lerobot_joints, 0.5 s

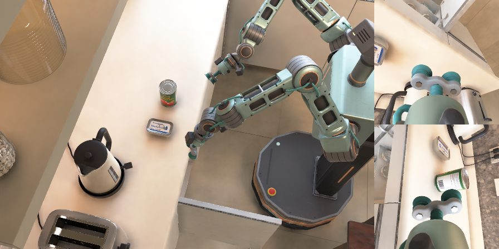R joints 119 28 58 115 15 25 44, 599 -2 1000, 66 60 -46, 43 20 88, 40. L joints 147 -15 -33 99 -26 -33 23, 595 360 1051, 30 22 -93, -38 92 9, 40. Torso joints 591. Camera 469 954 2368, 11 -46 -88, -97 -23 0
{"right_j1.pos": 119.4, "right_j2.pos": 28.2, "right_j3.pos": 57.8, "right_j4.pos": 114.7, "right_j5.pos": 15.2, "right_j6.pos": 25.1, "right_j7.pos": 44.4, "right_grip.pos": 100, "left_j1.pos": 147.2, "left_j2.pos": -15.1, "left_j3.pos": -32.9, "left_j4.pos": 98.9, "left_j5.pos": -25.8, "left_j6.pos": -32.7, "left_j7.pos": 23.5, "left_grip.pos": 100, "t1.pos": 590.5}

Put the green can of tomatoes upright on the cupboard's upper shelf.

{"right_j1.pos": 104.2, "right_j2.pos": 14.9, "right_j3.pos": 50.3, "right_j4.pos": 103.0, "right_j5.pos": -23.3, "right_j6.pos": 58.2, "right_j7.pos": 15.3, "right_grip.pos": 100, "left_j1.pos": 141.6, "left_j2.pos": -12.9, "left_j3.pos": -30.5, "left_j4.pos": 91.1, "left_j5.pos": -30.1, "left_j6.pos": -29.4, "left_j7.pos": -5.6, "left_grip.pos": 100, "t1.pos": 590.0}
